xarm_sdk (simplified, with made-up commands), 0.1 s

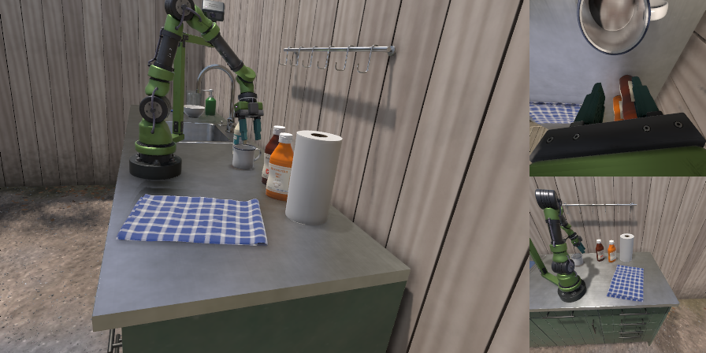R 285 160 135, 25 -27 -93, 74 67 0, 44. Camera 561 -962 385, -17 93 -32, 97 22 11
arm.set_servo_cartesian([284.6, 159.5, 135.1, 179.8, 21.9, 132.2])
arm.set_gripper_position(402)

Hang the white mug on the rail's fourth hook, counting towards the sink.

arm.set_servo_cartesian([246.5, 175.5, 138.1, 179.8, 21.9, 132.0])
